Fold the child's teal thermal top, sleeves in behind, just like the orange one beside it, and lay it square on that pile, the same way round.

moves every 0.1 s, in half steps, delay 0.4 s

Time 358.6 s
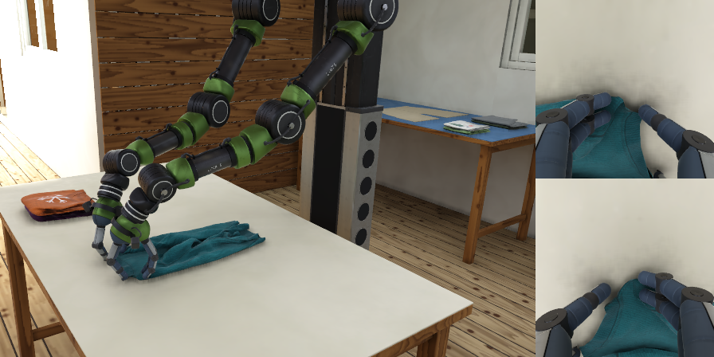C517 R404647551504600503539495592031t500475645i512524647m488524646e458564631 L425647523503600504405504469032t500525645i512476647m488476646e511559564

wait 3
Li500501500
Lm500499501
hold
Rt500505500i500495500m500495500 L502500502t500495500i500505500m500504500
hold
Rt500505500i500495500 L502502502t500495500i500505500m500505500
Rt500505500i500495500m500496500 L502502502t500495500i500505500m500504500
Rt500505500i500495500m500496500 L502502502t500495500i500505500m500504500
Rt500505500i500495500 Lt500495500i500505500m500504500
Rt500505500i500495500m500496501 Lt500495500i500505500m500504501
Rt500505500i500495500 Lt500495500i500506500
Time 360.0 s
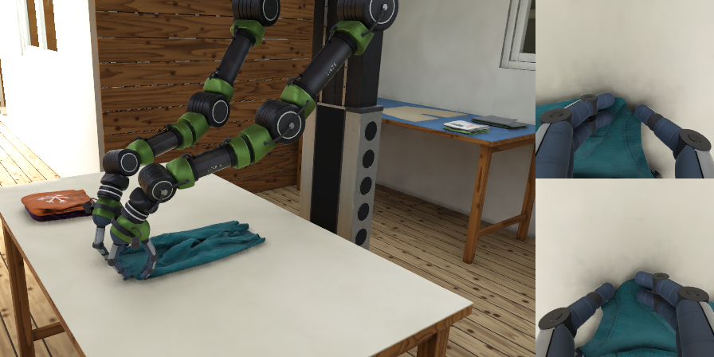C517 R404647551504600503539495592023t500480645i512520647m488521646e458564631 L425647523504600504405504469024t500520645i512480647m488479646e511559564

R502504502t500505500i500495500m500496501 L502504502t500495500i500506500m500504501
Rt500505500i500495500m500496500 L502504502t500495500i500506499m500505500
R502506502t500505500i500495500m500495500 Lt500495500i500506499m500505500
Rt500505500i500494500m500495500 L502502502t500495500i500506500m500505500
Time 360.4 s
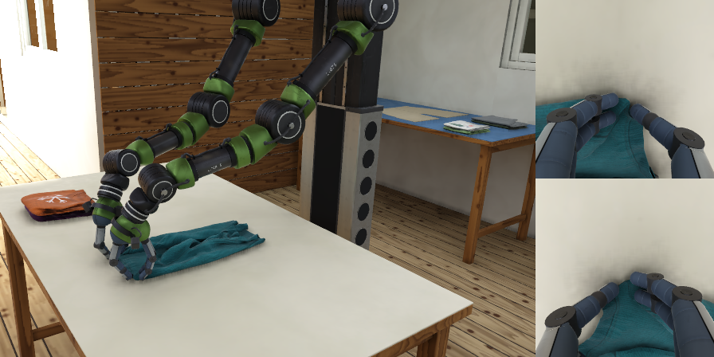C517 R404647551504600503539495592013t500485645i512514647m488518646e458564631 L425647523503600504405504469014t500515645i512485647m488483646e511559564

R502504502t500506500i500494500 Lt500495500i500505500
Rt500506499i500494499m500501500 Lt500494500i500505500m500499500
Rm500500501 Lt500493499i500506499
Rt500510495i500491496m500493498 Lt500495497i500504498m500503499
